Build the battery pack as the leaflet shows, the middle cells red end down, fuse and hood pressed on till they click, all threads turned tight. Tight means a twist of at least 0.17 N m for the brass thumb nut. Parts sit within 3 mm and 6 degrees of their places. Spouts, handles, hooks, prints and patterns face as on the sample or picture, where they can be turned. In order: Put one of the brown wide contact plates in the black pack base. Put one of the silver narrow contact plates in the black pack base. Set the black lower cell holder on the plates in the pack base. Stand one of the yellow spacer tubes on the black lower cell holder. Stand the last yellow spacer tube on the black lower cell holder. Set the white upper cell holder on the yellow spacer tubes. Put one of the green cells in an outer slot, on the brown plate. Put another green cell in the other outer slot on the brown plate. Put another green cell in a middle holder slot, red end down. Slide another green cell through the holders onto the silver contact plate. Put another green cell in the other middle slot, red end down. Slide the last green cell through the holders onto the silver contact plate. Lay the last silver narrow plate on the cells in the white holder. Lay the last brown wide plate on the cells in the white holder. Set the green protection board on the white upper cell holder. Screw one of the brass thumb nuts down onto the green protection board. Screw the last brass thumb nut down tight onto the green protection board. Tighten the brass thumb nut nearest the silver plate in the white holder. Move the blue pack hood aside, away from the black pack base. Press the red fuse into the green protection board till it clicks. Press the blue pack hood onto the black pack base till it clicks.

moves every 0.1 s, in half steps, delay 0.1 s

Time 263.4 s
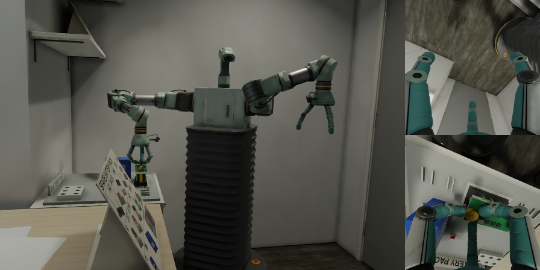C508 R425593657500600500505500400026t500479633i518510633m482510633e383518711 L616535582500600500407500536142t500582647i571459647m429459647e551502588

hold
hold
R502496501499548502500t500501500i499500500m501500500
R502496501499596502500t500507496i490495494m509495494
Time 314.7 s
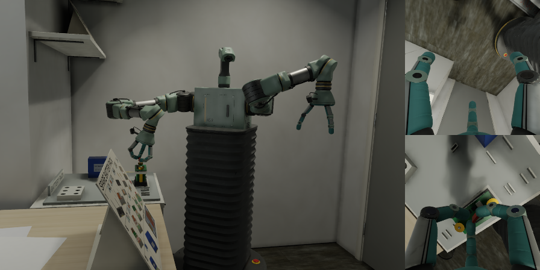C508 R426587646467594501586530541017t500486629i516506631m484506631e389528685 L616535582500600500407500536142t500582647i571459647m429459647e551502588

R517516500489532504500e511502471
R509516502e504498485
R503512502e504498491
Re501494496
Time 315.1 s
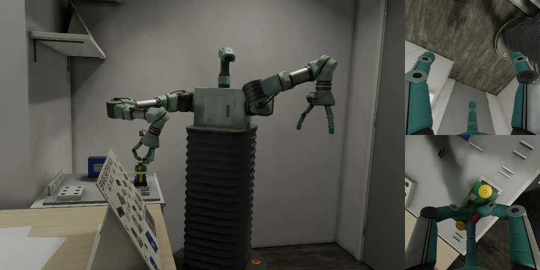C508 R429590646464593502591534523017t500486629i516506631m484506631e390528681 L616535582500600500407500536142t500582647i571459647m429459647e551502588

hold
Re500490497
R502498501
hold
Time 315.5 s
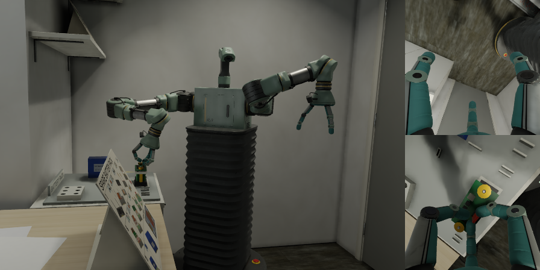C508 R429591646464593502591534522017t500486629i516506631m484506631e390527681 L616535582500600500407500536142t500582647i571459647m429459647e552502588

hold
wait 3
R499498502
hold
hold
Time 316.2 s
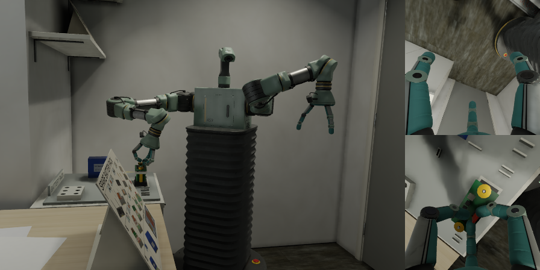C508 R429591646465593502591534522017t500486629i516506631m484506631e390526680 L616535582500600500407500536142t500582647i571459647m429459647e552502588

hold
R500498503
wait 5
R499500502502500491500
R497500500505500484500
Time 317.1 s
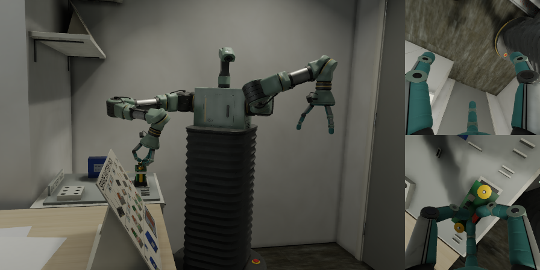C508 R429591646465593502591534522017t500486629i516506631m484506631e390526681 L616535582500600500407500536142t500582647i571459647m429459647e551502588

R497502500505500484500
R499502502
hold
R502500501
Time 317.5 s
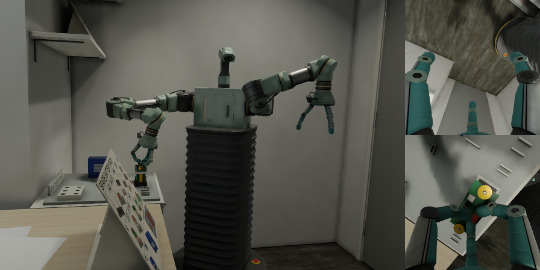C508 R428592646472596504594527523017t500486629i516506631m484506631e389527685 L616535582500600500407500536142t500582647i571459647m429459647e551502588

R502500501
R502500501
R503500502
R504500501
R504500501
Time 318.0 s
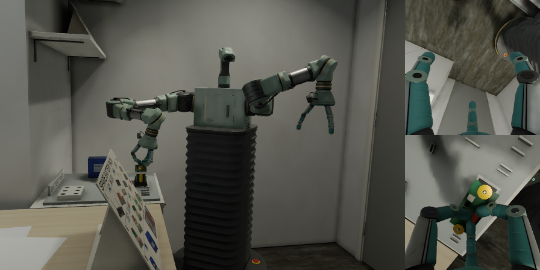C508 R428592646472596504594527523017t500486629i516506631m484506631e389528685 L616535582500600500407500536142t500582647i571459647m429459647e551502588

R506500499
R503500500
hold
R500500500
